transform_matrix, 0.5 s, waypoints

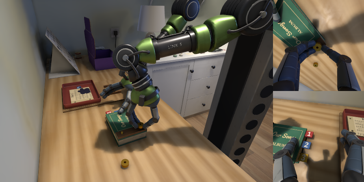R 547 41 52, 74 36 -56, 49 -87 9, 120, tips 0 -69 146, 12 68 147, -12 68 147. L 451 211 62, 7 -4 -100, -87 49 -8, 13, tips 0 15 144, 12 -16 146, -12 -14 146. Base. Camera 543 636 423, -15 -87 -47, -99 16 2
right matrix: 0.456 0.488 0.744 0.547 0.339 -0.868 0.362 0.041 0.823 0.087 -0.562 0.052; gripper: 0.120; thumb: 0.000 -0.069 0.146; index: 0.012 0.068 0.147; middle: -0.012 0.068 0.147
left matrix: -0.491 -0.869 0.068 0.451 -0.871 0.489 -0.041 0.211 0.003 -0.080 -0.997 0.062; gripper: 0.013; thumb: 0.000 0.015 0.144; index: 0.012 -0.016 0.146; middle: -0.012 -0.014 0.146
base: 0.000 0.000 0.000

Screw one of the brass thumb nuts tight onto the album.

right matrix: 0.449 0.480 0.754 0.547 0.376 -0.867 0.327 0.039 0.811 0.136 -0.570 0.043; gripper: 0.105; thumb: 0.000 -0.061 0.148; index: 0.012 0.068 0.146; middle: -0.012 0.068 0.146
left matrix: -0.983 0.185 -0.015 0.454 0.185 0.980 -0.078 0.211 0.000 -0.079 -0.997 0.061; gripper: 0.000; thumb: 0.000 0.002 0.139; index: 0.012 -0.003 0.140; middle: -0.012 -0.006 0.143
